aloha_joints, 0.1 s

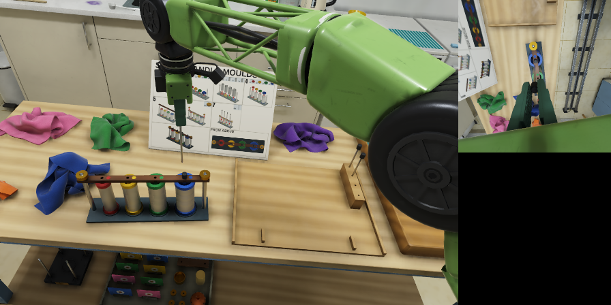R joints -15 45 53 -1 83 122, 1006 259 320, -1 -2 -100, -96 28 1, 12. Torso joints 570. Base. Camera 473 441 760, 63 -37 -68, -45 -89 8
[-0.270, 0.790, 0.927, -0.013, 1.441, 2.123, 0.12, 0.570, 0.000, 0.000, 0.000]

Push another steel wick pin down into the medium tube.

[-0.310, 0.847, 0.804, -0.013, 1.500, 2.232, 0.00, 0.570, 0.000, 0.000, 0.000]
